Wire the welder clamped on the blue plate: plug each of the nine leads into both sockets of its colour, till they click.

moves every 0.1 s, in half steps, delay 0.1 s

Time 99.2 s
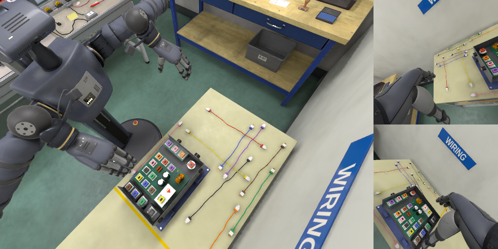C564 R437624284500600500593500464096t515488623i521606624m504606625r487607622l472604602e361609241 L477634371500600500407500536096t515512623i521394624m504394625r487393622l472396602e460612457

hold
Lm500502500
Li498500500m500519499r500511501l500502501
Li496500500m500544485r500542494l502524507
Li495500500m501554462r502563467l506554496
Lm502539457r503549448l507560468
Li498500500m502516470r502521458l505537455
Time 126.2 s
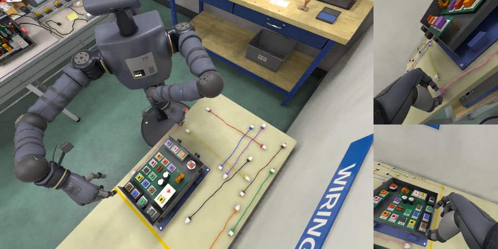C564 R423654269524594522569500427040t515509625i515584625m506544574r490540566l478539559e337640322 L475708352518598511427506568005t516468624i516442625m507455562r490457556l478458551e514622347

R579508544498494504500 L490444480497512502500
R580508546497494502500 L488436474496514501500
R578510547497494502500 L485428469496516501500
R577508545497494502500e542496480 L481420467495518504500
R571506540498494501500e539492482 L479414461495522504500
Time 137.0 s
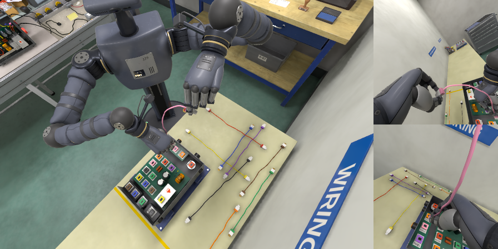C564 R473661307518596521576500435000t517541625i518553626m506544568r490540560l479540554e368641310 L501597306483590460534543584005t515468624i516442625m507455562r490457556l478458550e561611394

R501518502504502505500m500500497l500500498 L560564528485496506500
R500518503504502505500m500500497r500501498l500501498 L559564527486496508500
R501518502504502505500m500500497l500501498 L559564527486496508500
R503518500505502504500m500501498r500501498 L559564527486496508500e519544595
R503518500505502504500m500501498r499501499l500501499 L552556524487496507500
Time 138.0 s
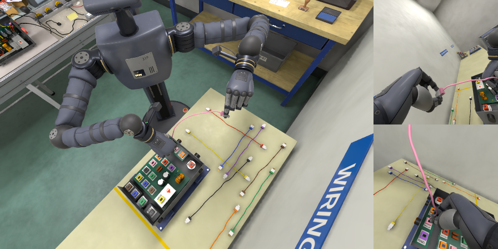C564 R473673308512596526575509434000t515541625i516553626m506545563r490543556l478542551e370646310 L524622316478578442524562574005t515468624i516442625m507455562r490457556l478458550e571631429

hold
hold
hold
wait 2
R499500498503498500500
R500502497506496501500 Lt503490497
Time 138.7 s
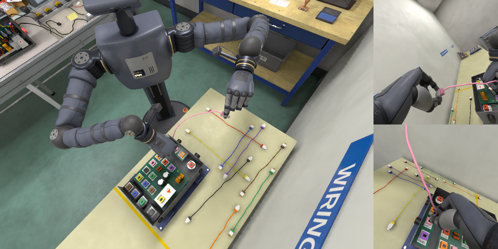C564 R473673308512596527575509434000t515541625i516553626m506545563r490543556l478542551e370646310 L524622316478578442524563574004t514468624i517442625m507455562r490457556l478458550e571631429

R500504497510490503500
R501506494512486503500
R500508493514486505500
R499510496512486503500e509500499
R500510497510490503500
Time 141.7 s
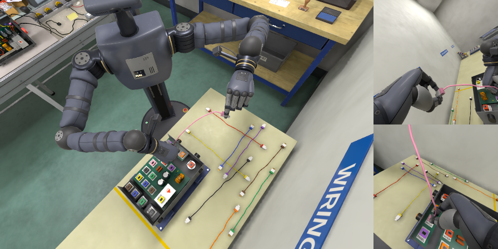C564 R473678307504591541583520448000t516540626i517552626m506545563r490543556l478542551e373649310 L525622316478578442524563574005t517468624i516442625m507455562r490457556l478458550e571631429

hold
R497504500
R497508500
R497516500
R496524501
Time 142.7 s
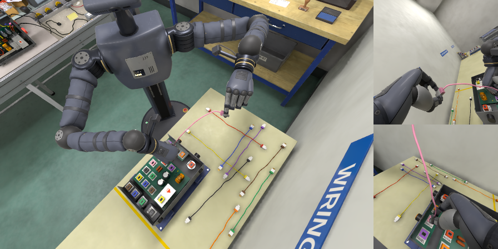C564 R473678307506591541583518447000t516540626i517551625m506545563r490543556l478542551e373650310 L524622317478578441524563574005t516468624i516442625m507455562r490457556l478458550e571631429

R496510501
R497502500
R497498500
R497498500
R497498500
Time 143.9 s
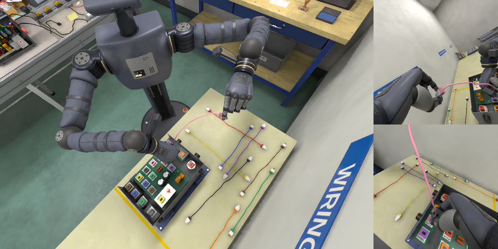C564 R473678307504591541583520448004t515533625i516560627m506544570r490541562l479541554e373649310 L521624314471580448525559577005t516468624i516442625m507455562r490457556l478458550e571631423

R499496498t500491499i499510498r500500502l500500502 L457526474526518518500
R499490498t500497500i500502500r500499503l500500502 L457528474527520520500
R496482495 L457528474527520520500t500490497i502510497e491502440
R494472492l500500502 L456528473526520518500e490506441
R492466489l500500501 L454528474524520520500e486510439
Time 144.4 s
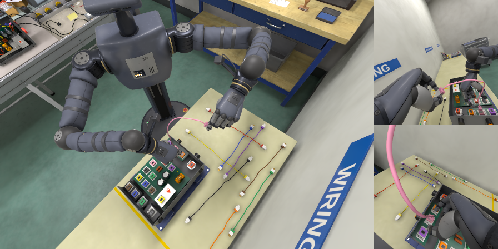C564 R472675306504591541583521448024t515520624i515574626m506544574r490540566l479540558e373647310 L509632308449582475530544584004t516468624i516441625m507455562r490457556l478458550e569632407

R491462487496502501500 L453532472527520520500
R491460487493502500500l500499501 L455530471526520518500
R489458485488502501500 L454530474526520518500
R488458484484504504500e493460497 L454530474524520520500
R485458479481506504500 L454530474525520521500
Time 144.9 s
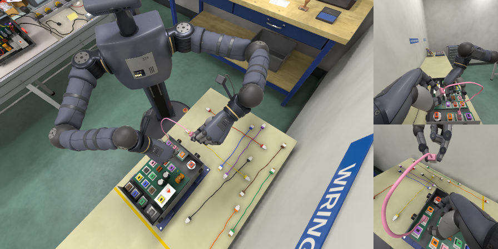C564 R470664302504594535582517445023t515520625i515573626m506544574r490540566l478539560e372639309 L495640302433574506540529587004t515468624i516441625m507455562r490457556l478458550e563638388

R481462474480506502500 L454532474527518520500
R478466466480506502500 L453532472526518518500
R474468460480506502500 L453532472526520518500e453522438
R470470455480506502500 L451532473526520518500e447522437
R469472453481506504500 L451532473526520518500e438532438
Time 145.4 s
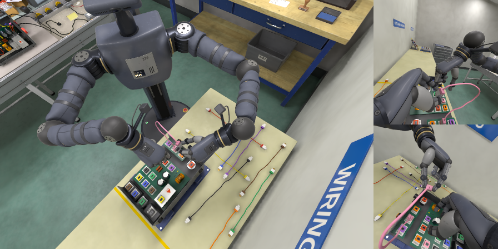C564 R464655292502599516578508438023t515520625i515573626m506544574r490540566l478539560e367632310 L482647296425555536552517584004t515467624i516441625m507455562r490457556l478458550e550644371

R473474455481506504500 L451532473526520518500e428538438
R476478460482504503500 L454532474524518520500e422540440
R481484470487504502500 L456528477523516518500e421534446
R487488482491502501500 L462526481521514515500e427524457
R494494492 L473518487514510509500e442516468
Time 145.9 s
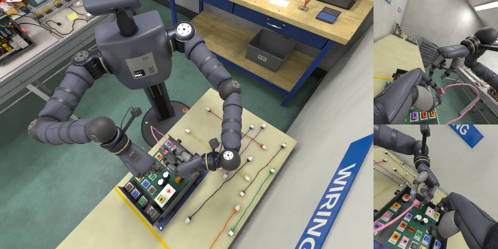C564 R457649281500600501575501434023t515520625i515573626m506544574r490540566l478539560e364628311 L470655290426530559564508576004t515467624i516441625m507455562r490457556l478458550e530654356

R499498498 L485510493507506507500
L493504497502504503500
hold
hold
hold
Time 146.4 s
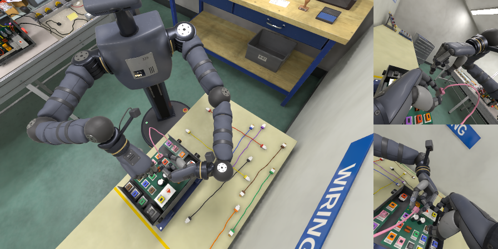C564 R457648281500600500575500434023t515520625i515573626m506544574r490540566l478539560e364628311 L467657289427524564567507573004t515467624i516441625m507455562r490457556l478458550e524655353

R506500508498502501500t500506500i500495500
R516500518497504500500
R527502530496508501500t500505500i500494500
R532504538494510502500t500505500i500494500
R531506537494506502500t500505500i500494500
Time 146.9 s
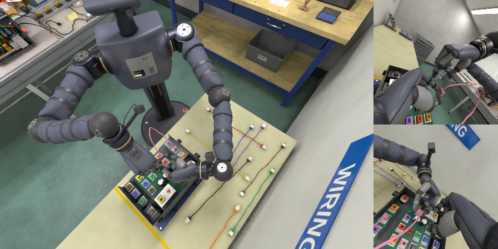C564 R461649285499600497572499430015t515526625i516568626m506544574r490540566l478539560e368627310 L467657289427524564567507574004t515468624i516441625m507455562r490457556l478458550e524654353

R525506528497504502500t500505500i500494500
R514504517t500505500i500494500
R507504510t500505500i500494500
R502502503t500505500i501494500
Rt500505500i501494500
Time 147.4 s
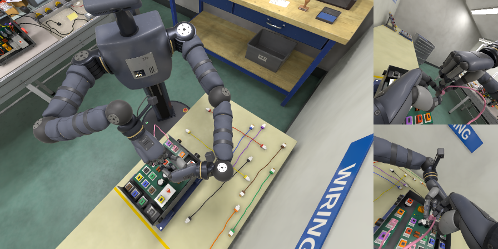C564 R465650291498600495570498429002t515534625i516558626m506544574r490540566l478539560e372627309 L467657289427524564567507574004t515467624i516441625m507455562r490457556l478458550e524654353

Rt500505500i501493500 Lt502491497
Rt500504498i501495498
Rt500510497i501489496m500500498r500500498l501501498
Rt500511497i501490497m500500497r500500497
Rt501513497i502490497m500500497r500500497l501500497
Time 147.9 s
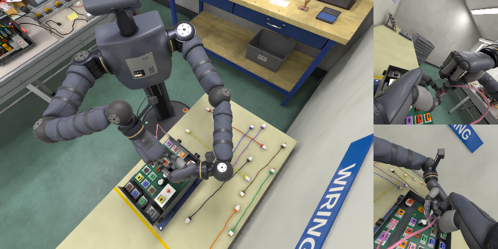C564 R465650291498600495570498429000t516537625i517551625m506544573r490540565l479539559e372627309 L467657289427524564567507574005t515468623i516442625m507455562r490457556l478458550e524655353

Rt501514496i502488496m500500497r500500497l500500498
Rt501514496m500500497r500500497l500500498
Ri502486495m500500497r500500497l500500498
Rm500500497r500500497l501501498 Lt502493498i501508497
Rt501514495m500500497l501501498 Lt501498499i500503499
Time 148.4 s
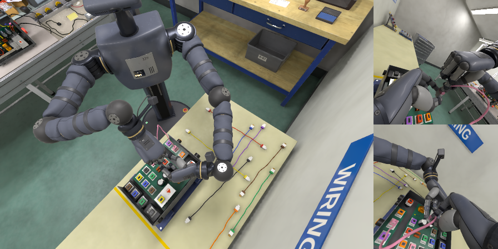C564 R465650291498600495570498429000t515539625i516553626m506544568r490540560l479540555e372627309 L467657289427524564567507574005t515468623i516442625m507455562r490457556l478458550e524655353

Rm500500497r500501497l500501498 Lt500501500i500499500
Rm500500497l500500498 Lt500502500i500498500
Rm500501498l500500498 Lt500503500i500497500
Rm500501498r499501499l500501499 Lt500504500i500496500
Rl500501499 Lt500512501i499486500m500501505r500502503l500502503
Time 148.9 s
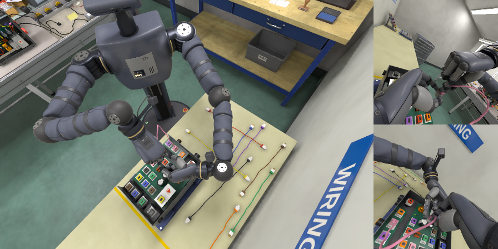C564 R465650291498600495570498429000t515539625i516553626m506544563r490541557l479541552e372627309 L467657289427524564567507574009t515471623i516438625m507455562r490457556l478458550e524654353

Rr500501499 Lt500515501i499483500m500501504r500501503l500501503
Rr500502499 Lt500511501m500500506r500502506l501502506
Lt500505500m500500506r500501503l501501503
Lm500500506r500500502
Lm500500504r500500502l500500502
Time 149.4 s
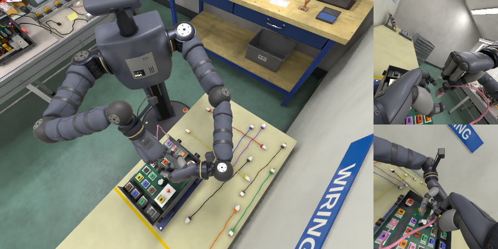C564 R465650291498600495570498429000t515539625i516553626m506545562r490543556l478542551e372627309 L467657289427524564567507574032t515485624i515421626m507456571r490459562l478461556e524654353

hold
L502500499m500500501r500500502
R500498503 L503498498r500500502l501500502
R498498504 L510496493
R495498506 L520492490
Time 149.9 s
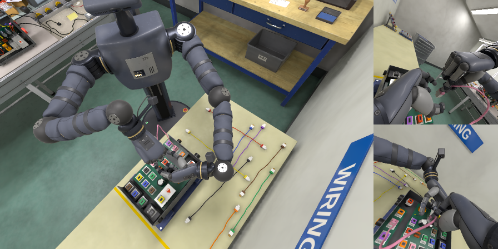C564 R465650291498600495570498429000t515539625i516553626m506545562r490543556l478542551e372627309 L467656288427524564567507574032t515485624i515421625m507456574r490459565l479461559e524654353

R492498506 L531486495498500497500r500501501
R492500506 L540482501495500494500
R489502505 L544480510492500489500
R485504506 L542482521489500485500
R475508506 L534486530484498482500
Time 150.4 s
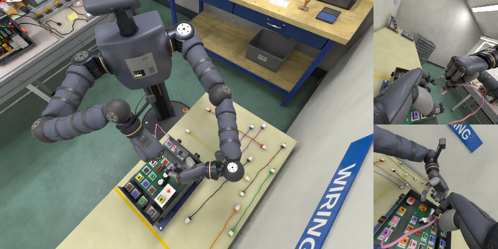C564 R463650292498600495570498429000t515539625i516553626m506545562r490543556l478542551e369627310 L477653288429532563568506573032t515485624i515421625m507456574r490460566l479461559e529649354

R466510505502498499500 L525492534481498477500
R462512502 L517494537478498474500
R460512502502498499500 L511498539477498472500
R460514502e457506512 L512500541477498472500e554484545
R464516501503498500500 L514500539477500472500e549478544
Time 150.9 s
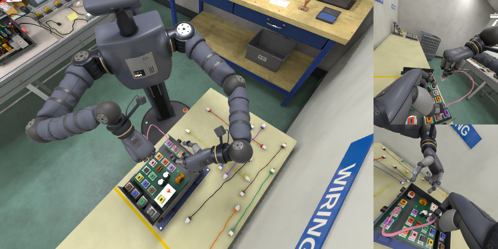C564 R453653293499600496571498430000t515539625i516553626m506545562r490543556l478542551e358630312 L483652298438558553567505574032t515485624i515421625m507456574r490460566l479461559e545647365

R472518503 L514498539477500472500
R480522502500498500500 L511498539477498472500
R487528499500496500500 L511500539477498472500
R494532499 L512500541476498470500
R498532501502498499500 L512500541475498472500
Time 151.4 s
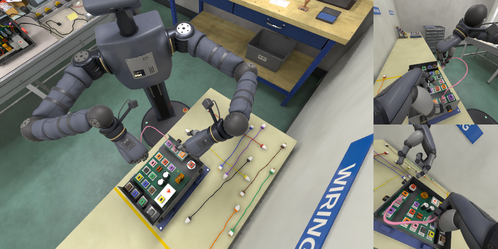C564 R447660293499600497573499431000t515539625i516553626m506545562r490543556l478542551e352634314 L487653308457583536567503574032t515485624i515421625m507456574r490460566l479461559e555641377

R498530501502498499500 L511502539477500472500
R497532500 L509502540477500472500
R497532500502498499500 L509500540477498472500
R496532501 L511502539477498472500
R497532500502498499500 L511502539478498474500
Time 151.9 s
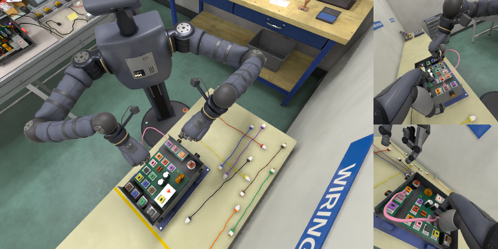C564 R447668293500600499574499432000t515539625i516553626m506545562r490543556l478542551e350639315 L491654318481597515567501575032t515485624i515421625m507456574r490460566l479461559e562637388

R498534501 L509502536481498477500
R498534501 L507502527483500480500
R500532500500498500500 L506502518491500487500
R499528498 L503502510495500494500
R499520498
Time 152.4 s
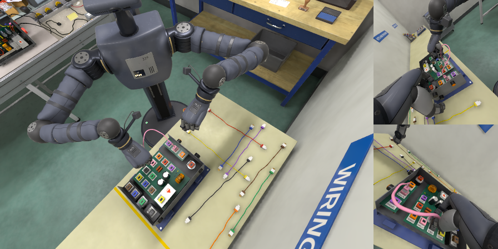C564 R447677294500600499575499434000t515539625i516553626m506545562r490543556l478542551e348644316 L494655325499600500566501575032t515485624i515421625m507456574r490460566l479461559e565635394

R500512500
L500500500502500499500
hold
hold
hold
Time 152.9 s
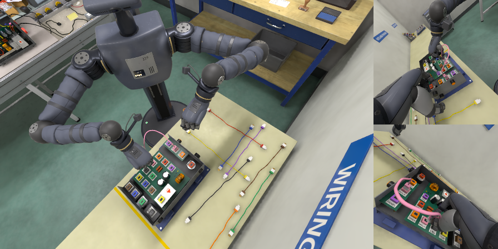C564 R447680294500600499575499434000t515539625i516553626m506545562r490543556l478542551e348644316 L494655325500600500566500575032t515485624i515421625m507456574r490460566l479461559e565635393

hold
R498502501502498496500 L504502495498498501500
R498504501503496493500 L509506486498494501500e502496503
R497506500503496490500 L516512471500486503500
R497508500502494489500 L526516457500480503500
R500512500 L535524443498474504500
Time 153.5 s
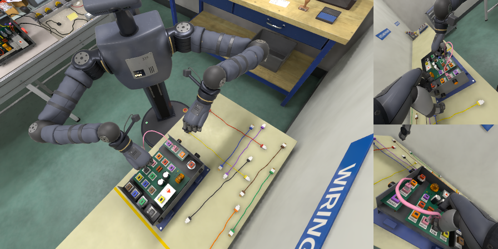C564 R446680294506600501576496436000t515539625i516553626m506545562r490543556l478542551e345646318 L497657320498600500560501580032t515485624i515421625m507456574r490460566l479461559e565635393

R500514500500498497500 L541528431497468507500
R501516502 L545532426497464507500
R498522501 L547532424499464506500
R496528501 L545532423497464507500
R494534499e495506504 L546532420496464505500e488508477
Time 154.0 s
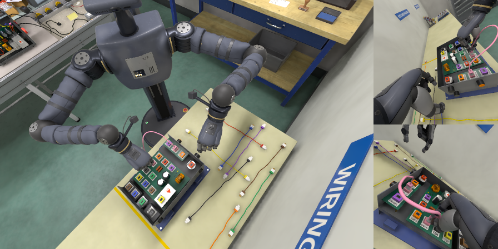C564 R447683294509600501577493437000t516539625i516553626m506545562r490543556l478542551e344648319 L508665301493600497533505594032t515485624i515421625m507456574r490460566l479461559e563639389

R494540499 L548534419496464505500
R493540497 L548534416497464507500
L548536419499464506500
R497528500 L546534420498464504500
R497518500 L546534417496464505500
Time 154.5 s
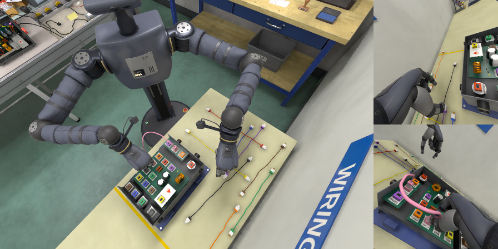C564 R446684294510600500577492437000t515539625i516553626m506545562r490543556l478542551e343648319 L521673280489599493500507600032t515485624i515421625m507456574r490460566l479461559e557642379

R497506500 L545534418497464507500
R499500498 L542536425497464507500e464504454
R500496500 L538538433496464505500
R498496501 L533540444496462505500
L526548454497462507500
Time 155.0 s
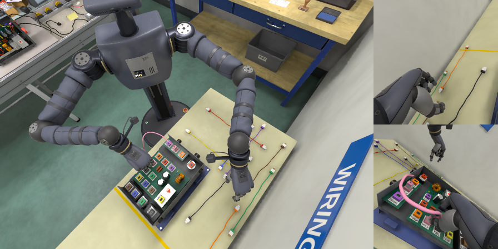C564 R447684294508600502577495437000t515539625i516553626m506545562r490543556l478542551e344647319 L532684260486598487466508594032t515485624i515421625m507456574r490460566l479461559e547645367

L522552462496464505500
L517556468496464505500
L515558472496464505500
L514556475499466506500
L514548478498470504500
